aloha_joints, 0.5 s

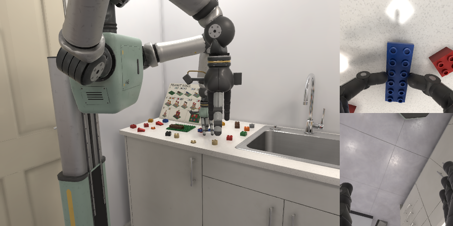R joints -33 144 40 120 -59 32 74, 463 -232 293, 0 0 -100, 0 100 0, 126, tips 0 -75 145, 23 74 147, 0 74 147, -23 74 147. L joints 105 15 128 102 47 6 79, 371 557 31, 1 -1 -100, -23 97 -1, 25, tips 0 24 129, 23 -98 134, 0 -19 131, -23 -94 135. Torso joints 860. Base. Camera 476 -904 468, -21 95 -22, 98 21 -3
[1.831, 0.261, 2.231, 1.780, 0.825, 0.100, 1.383, 0.20, 0.000, 0.024, 0.129, 0.023, -0.098, 0.134, 0.000, -0.019, 0.131, -0.023, -0.094, 0.135, -0.576, 2.520, 0.697, 2.101, -1.030, 0.564, 1.286, 1.00, 0.000, -0.075, 0.145, 0.023, 0.074, 0.147, 0.000, 0.074, 0.147, -0.023, 0.074, 0.147, 0.860, 0.000, 0.000, 0.000]

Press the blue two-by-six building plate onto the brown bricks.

[1.791, 0.444, 2.033, 1.829, 1.011, 0.054, 0.825, 0.08, 0.000, 0.014, 0.125, 0.023, -0.090, 0.138, 0.000, -0.006, 0.125, -0.023, -0.089, 0.139, -0.577, 2.521, 0.697, 2.100, -1.029, 0.564, 1.285, 1.00, 0.000, -0.075, 0.145, 0.023, 0.074, 0.147, 0.000, 0.074, 0.147, -0.023, 0.074, 0.147, 0.860, 0.000, 0.000, 0.000]
